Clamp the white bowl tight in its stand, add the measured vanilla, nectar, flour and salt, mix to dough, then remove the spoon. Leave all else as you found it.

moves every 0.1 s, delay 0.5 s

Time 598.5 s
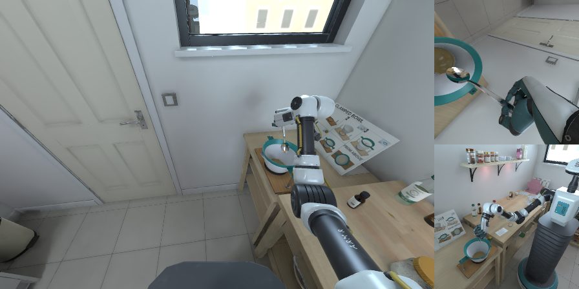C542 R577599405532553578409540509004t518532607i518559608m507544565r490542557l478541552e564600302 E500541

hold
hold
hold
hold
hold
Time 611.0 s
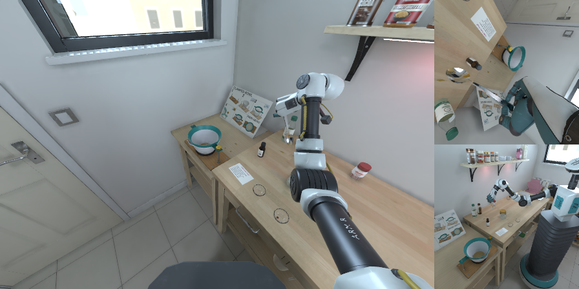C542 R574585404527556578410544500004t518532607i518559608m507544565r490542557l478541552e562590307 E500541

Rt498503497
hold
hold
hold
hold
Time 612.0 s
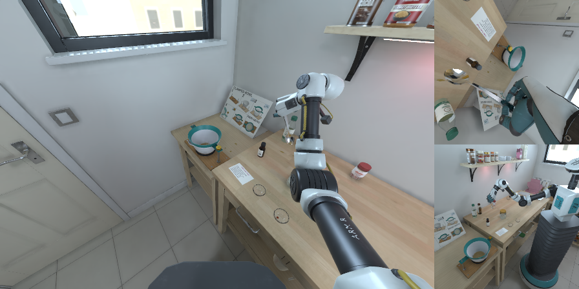C542 R574585404527556578410544500004t517532607i518559608m507544565r490542557l478541552e562590307 E500541

hold
hold
hold
hold
hold
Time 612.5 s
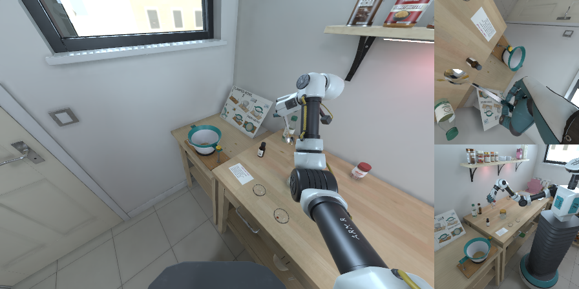C542 R574585404527556578410544500004t517532607i518559608m507544565r490542557l478541552e562590307 E500541

hold
hold
R503492497498504502500
R508485496496508504500
R513478494493512505500
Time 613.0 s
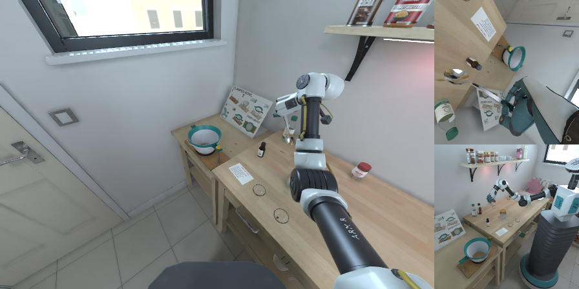C542 R574585404527556578410544500004t517532607i518559608m507544565r490542557l478541552e562590307 E500541

R516477493492515506500
R518477492491517507500
R518480492491517507500
R518483491492517507500
R517486491492517507500
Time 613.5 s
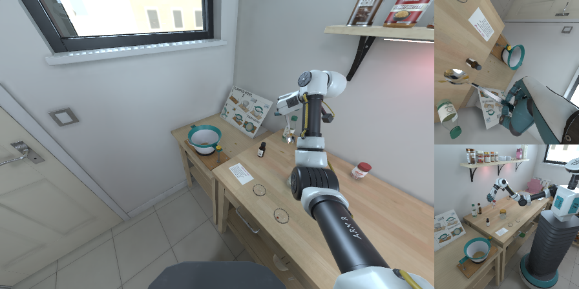C542 R576583403529559575409541503004t517532607i518559608m507544565r490542557l478541552e563588308 E500541

R517489491493517506500
R517492490493517506500
R517496489493517506500
R518498489493518506500
R518501489493518506500
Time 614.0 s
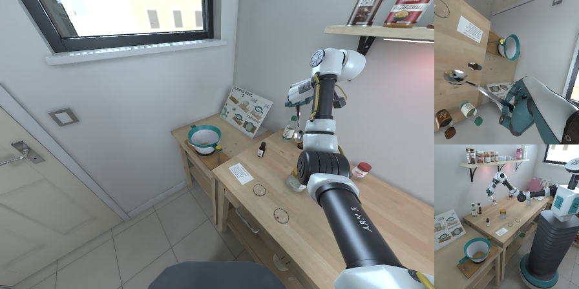C542 R585574399540573555408532524004t517532607i518559608m507544565r490542557l478541552e565576312 E500541

R518503489493518506500
R517505489493518506500
R517506488493518505500
R517506488494518505500
R518506487494519505500
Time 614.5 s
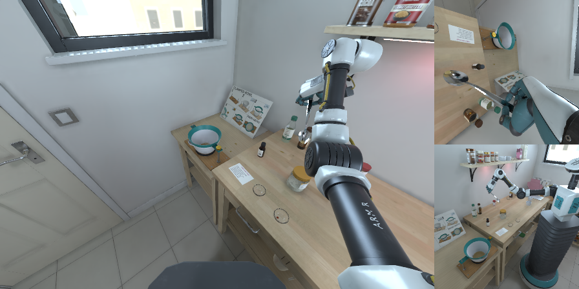C542 R595572394544584532416526547004t517532607i518559608m507544565r490542557l478541552e568569312 E500541

R518506487495519505500
R517506486495518504500
R517506486495519504500
R517506486495519504500
R517506486495519504500
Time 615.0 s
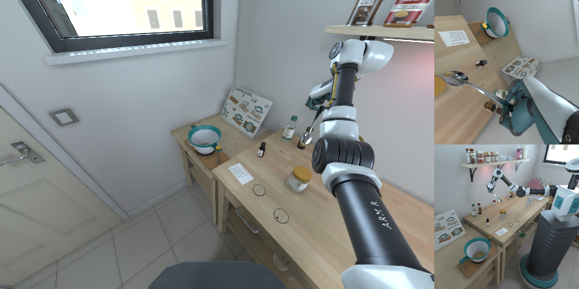C542 R605576388542591508432526569004t517533607i518559608m507544565r490542557l478541552e571566312 E500541

R517506485495519504500
R517506484496519503500
R516506484496519502500
R516507484496519502500
R516507484496520502500
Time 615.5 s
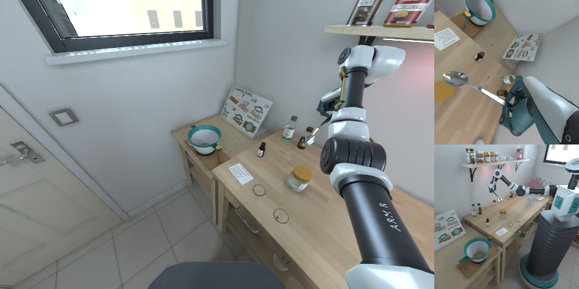C542 R614580381533593486456528585004t517533607i518559608m507544565r490542557l478541552e575565310 E500541

R516507483497520502500
R516506483497519502500
R516506483497519501500
R516506482497520501500
R516507482498520500500
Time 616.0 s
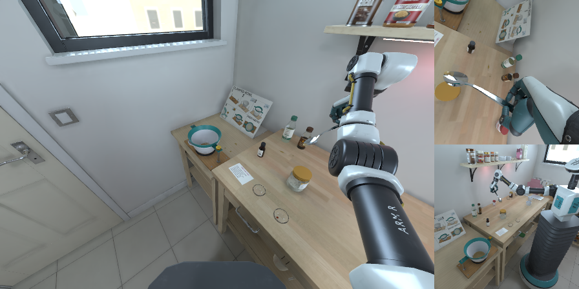C542 R623584374520593470485533593004t517533607i518559608m507544565r490542557l478541552e580565308 E500541

R516506482498520500500
R516507481498520500500
R515507481498520500500t500502499
R515506481499519499500
R515506481499519499500
